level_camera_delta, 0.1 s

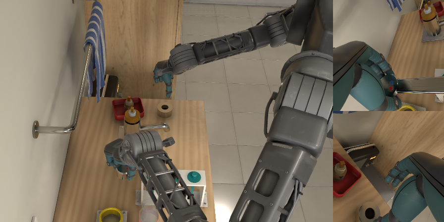R 44 1018 1213, 1 100 1, -40 -1 92, 70, tips 15 4 125, 24 89 126, 7 89 126, -10 40 66. L -66 949 774, 0 100 0, 62 0 -78, 36, tips 16 -20 124, 24 -70 125, 6 -70 125, -10 -43 56. Base. Camera 1155, 4 68 73, 100 -5 0

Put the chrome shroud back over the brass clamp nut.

R510545511499494500501t500500500i500500500m500500500r500500499 L500500500500500500485t504465488i497519494m500516494r500501500 B500500500
